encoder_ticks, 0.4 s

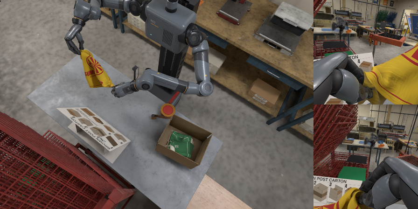R joints 22 78 2 130 67 -65 73, 569 -243 485, 29 49 -82, 95 -25 19, 0, tips 16 36 125, 24 50 125, 6 52 126, -13 48 121. L joints 42 51 -43 120 52 -46 73, 574 -19 341, -5 -71 -71, -98 18 -11, 0, tips 16 -39 124, 24 -50 125, 6 -48 125, -13 -48 121. Torso joints 738. Base. Camera 907 447 1299, -37 -19 -91, -58 81 7
2300,2939,2070,3524,2811,1306,2883,0,16,36,125,24,50,125,6,52,126,-13,48,121,2528,2628,1561,3417,2636,1524,2878,0,16,-39,124,24,-50,125,6,-48,125,-13,-48,121,738,0,0,2048

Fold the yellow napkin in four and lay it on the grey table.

2179,2842,2146,3500,2877,1387,2805,0,20,66,111,23,32,116,6,41,120,-13,48,120,2611,2669,1550,3474,2566,1373,2920,0,21,-68,112,23,-33,118,6,-40,121,-13,-48,121,737,0,0,2048
